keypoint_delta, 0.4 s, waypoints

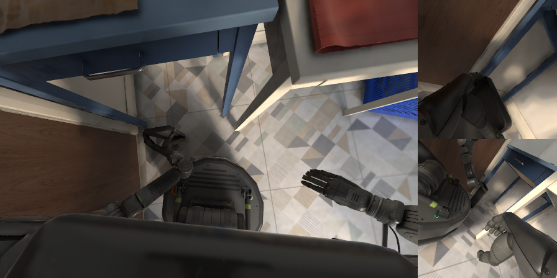R 351 533 -128, -19 98 10, -87 -21 45, 50, tips 15 14 124, 21 79 125, 4 79 125, -13 79 122, -27 82 110. L -269 653 90, -15 26 95, 99 2 15, 96, tips 15 26 116, 21 -117 117, 5 -116 120, -12 -115 118, -29 -110 98. Base. Head 5 55. Camera 971, -5 100 8, 100 5 0

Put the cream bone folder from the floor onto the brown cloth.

R500500500500500500500500500t500500500i500500500m500500500r500500500l500500500 L475484505554501474552502527t495482506i500521507m500514502r501512504l500500500 B500500500
